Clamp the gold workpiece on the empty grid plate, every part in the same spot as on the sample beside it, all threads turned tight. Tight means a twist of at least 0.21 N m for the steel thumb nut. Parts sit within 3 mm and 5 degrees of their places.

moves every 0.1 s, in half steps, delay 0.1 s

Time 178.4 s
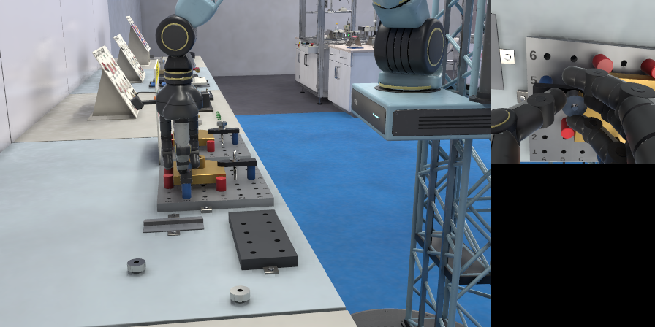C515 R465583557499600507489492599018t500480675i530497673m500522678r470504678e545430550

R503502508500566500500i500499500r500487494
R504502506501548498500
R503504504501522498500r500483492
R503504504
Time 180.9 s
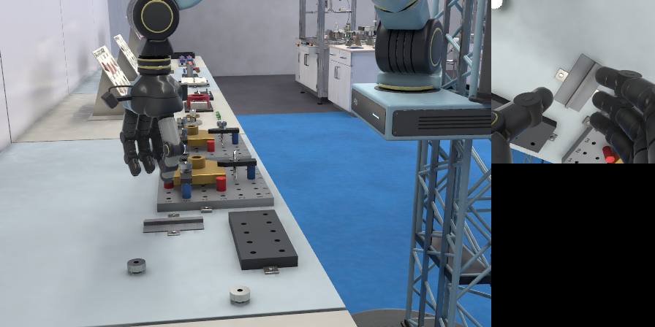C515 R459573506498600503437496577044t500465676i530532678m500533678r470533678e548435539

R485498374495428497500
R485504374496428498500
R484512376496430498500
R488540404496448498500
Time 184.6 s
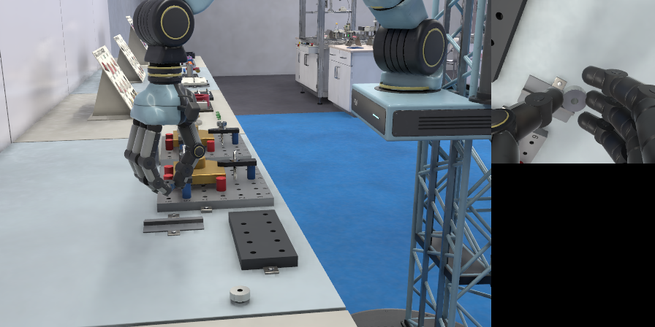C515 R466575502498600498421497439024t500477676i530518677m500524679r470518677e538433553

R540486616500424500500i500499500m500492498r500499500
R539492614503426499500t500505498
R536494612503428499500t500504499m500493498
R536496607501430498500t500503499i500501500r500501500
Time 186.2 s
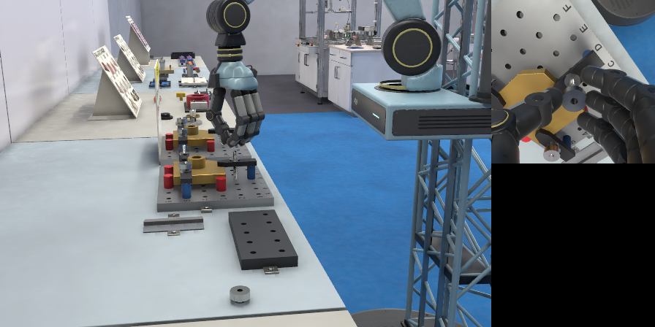C515 R494575582503600497580496440024t500476676i530517677m500523679r470517677e552411612

R502510501t500504499i500501500
Rr500501500
hold
hold
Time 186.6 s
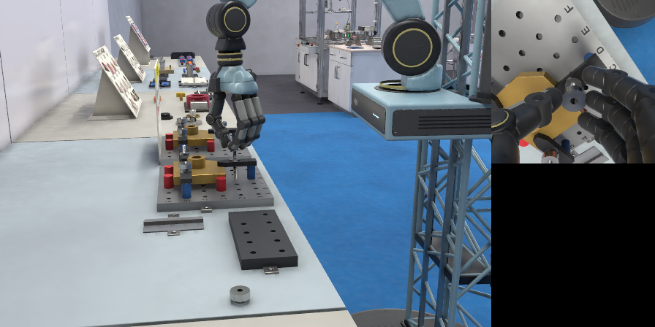C515 R494577582503600497580496441024t500476676i530518677m500523679r470518677e550412612

R500502500
R502504501m500492498
R502506501r500499500
R500510500
R500520500
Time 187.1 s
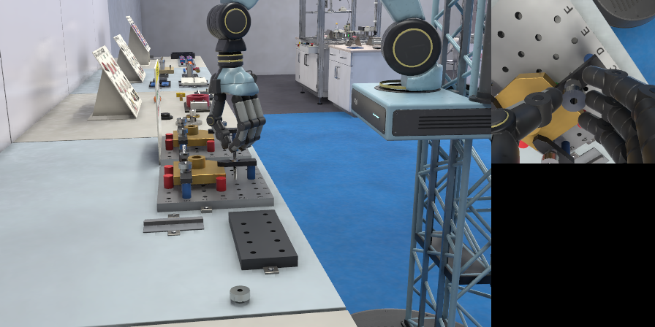C515 R494578582503600497580496441024t500476676i530518677m500523679r470518677e549412612

R499524502500506500500
R502514501502540501500m500494498r500501500
R502504501502574501500
R502500501504590502500t500503499
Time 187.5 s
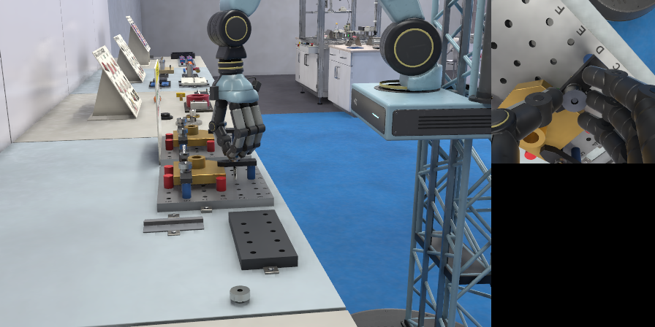C515 R494582582503600497567496426024t500476676i530518677m500524679r470517677e546413610

R500500500504594502500
R500500500504594502500e514496449
R500500500504586500500m500491498
R500500500504552500500t500504499m500492498r500499500
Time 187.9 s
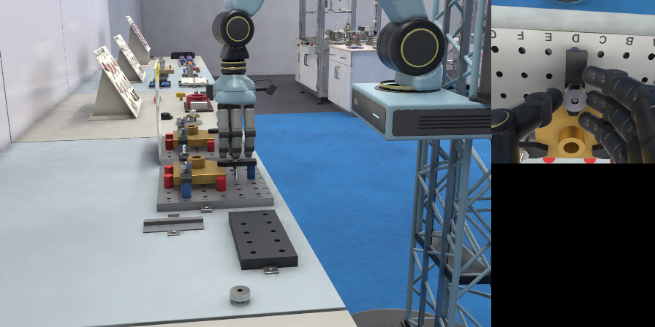C515 R494582582500600499503499400024t500477676i530518677m500524679r470518677e549412601

R499500502502518501500m500491498
R499500502m500493498
hold
Rt500502499m500494498
R498502495497500501500t500501500m500498500
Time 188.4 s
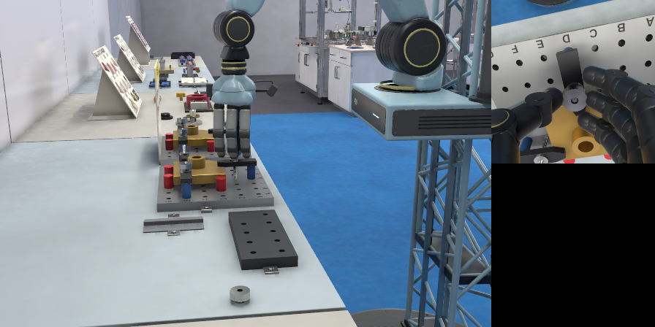C515 R495582582500600500488500401024t500477676i530518677m500524679r470517677e550412598

R498502490494500499500t500499500m500501500r500501500
R497502487496498500500i500501500
R500502482t500501499i500502500m500502500r500502500
R514502476t500501499m500502500r500502500
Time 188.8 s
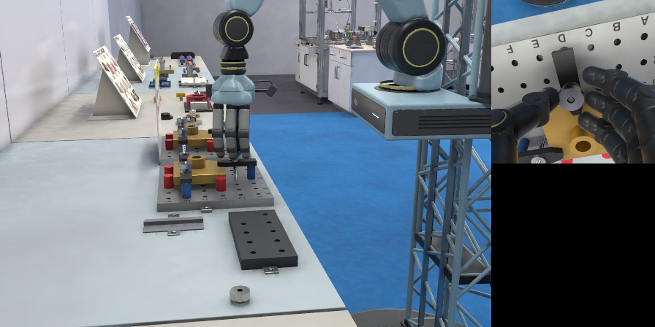C515 R494582581500600497487497401029t500472677i530519677m500525679r470518677e549412599

R528504471t500502499i500504500m500504500r500504500
R526504462t500502498i500507500m500506499r500508500
R513502453t500500498i500510501m500507500r500511501
R491500451m500504500r500509501
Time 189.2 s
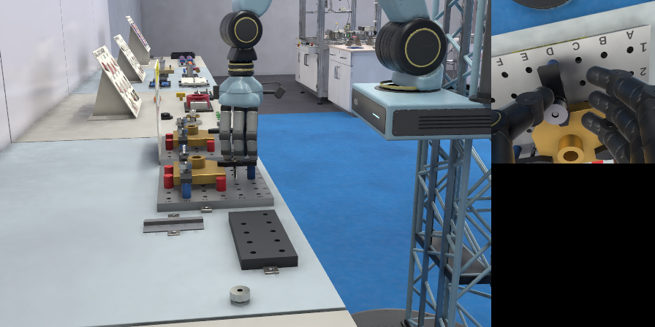C515 R499582575500600498487498401041t500465677i530524677m500529678r470524677e551411596

R473500455t500503498i500505501
R454498470t500505498i500503500
R444500492
R454502520r500501500
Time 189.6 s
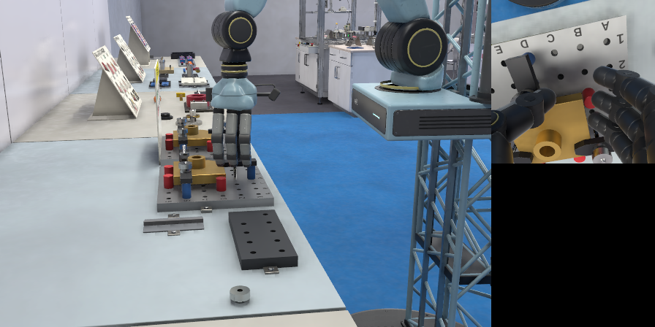C515 R493582567500600498486498401039t500469674i530531678m500532679r470531678e549413592

R470502538t500497501
R490500546
R508502547t500493502
R528502538t500491503
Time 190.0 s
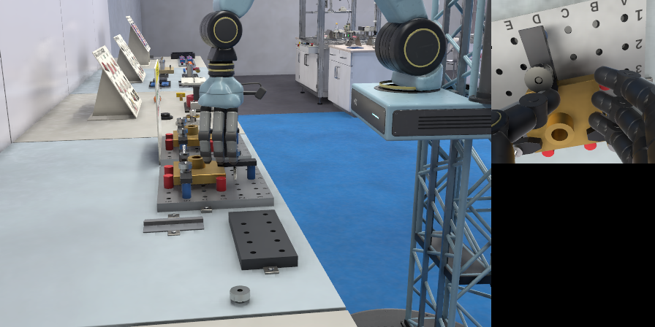C515 R487582574500600497488497401035t500473673i530532678m500532679r470531678e545414596

R542502528t500490503
R554502509t500492502
R547500488
R532500471
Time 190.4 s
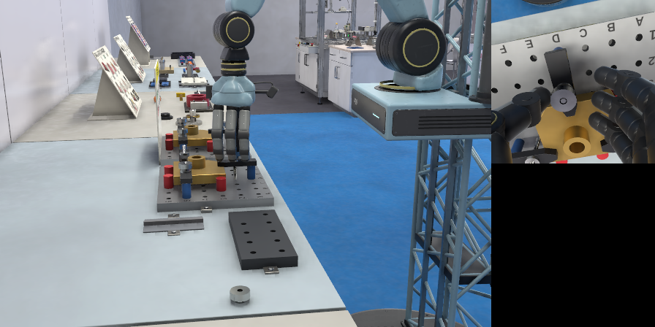C515 R495582578499600497488497401046t500462677i530532678m500532679r470531678e549412599

R519500462t500501500
R500500455t500503500
R484500456t500505500
R462500468t500507499
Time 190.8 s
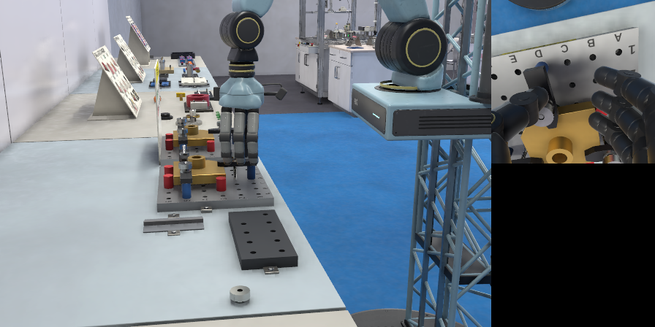C515 R499583570500600497487497401049t500459677i530532678m500532679r470531678e551412595

R445500484t500508499
R439500510t500505499
R459502533
R482502545
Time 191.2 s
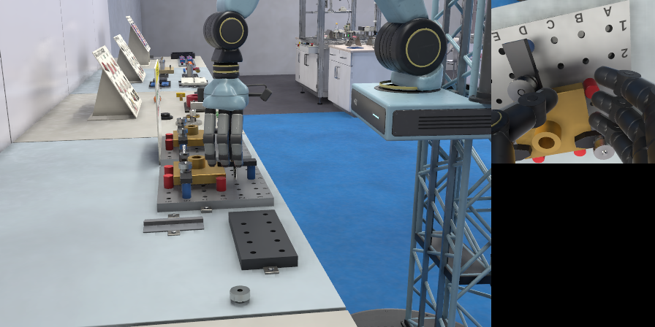C515 R489582569500600497487497401037t500471675i530532678m500532679r470531678e546414593

R500502549t500495501
R520502546t500492502
R536500536t500489502
R552502517t500488502
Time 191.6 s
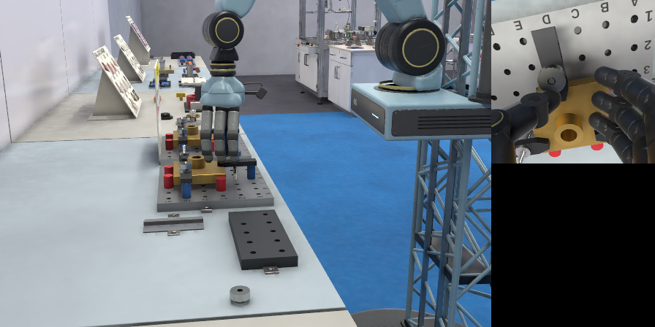C515 R488582577499600497488497401037t500471675i530532678m500532679r470531678e546414598

R554502496t500493501
R538500477
R524500465t500501500
R507500459t500503500
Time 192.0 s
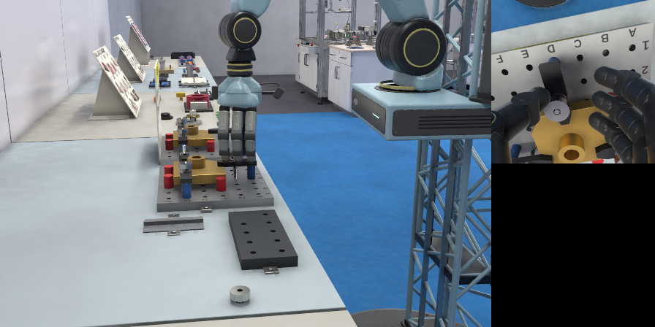C515 R498583576499600497488497401048t500460677i530532678m500532679r470531678e550412598

R491500455t500506499
R470500462t500507499
R452500476t500509498e478514487
R442500500e476512499
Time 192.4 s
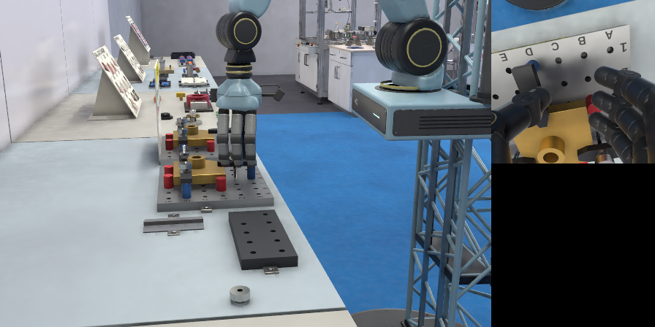C515 R497583567500600498487498401043t500465676i530532678m500532679r470531678e549413593

R452500525e477510515
R472500542e486504524
R492502547t500496501e496500525
R512502547t500493502e506494523
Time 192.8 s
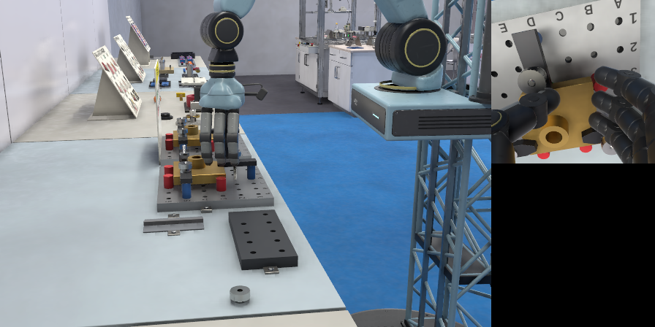C515 R488582572500600497488497401034t500474673i530532678m500532679r470531678e545415595

R529502541t500490503e515490519
R545502527t500489503e520490510
R556502508t500490503e523488503
R546500485e520490492
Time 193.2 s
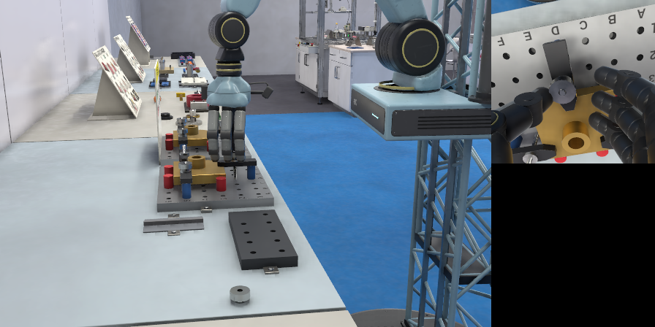C515 R493583579500600497488497401045t500464676i530532678m500532679r470531678e548413598

R532500471e514494485
R515500461t500502500e505500480
R497500456t500504499e496504478
R478500460t500506499e485510481
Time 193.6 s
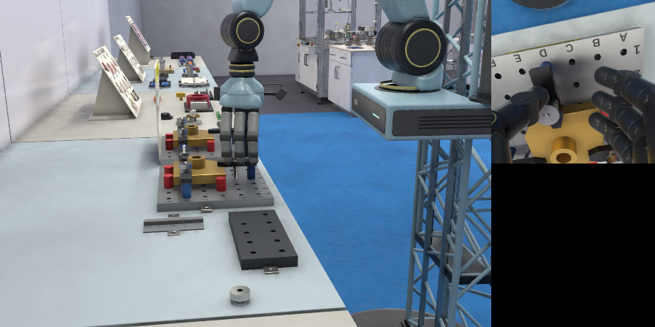C515 R499583572500600497488497401049t500459678i530532678m500532679r470531678e551412596

R460500469t500508498e478512487
R446500491t500507498e474514498
R439500514t500504499e474512512
R464502536e480508521
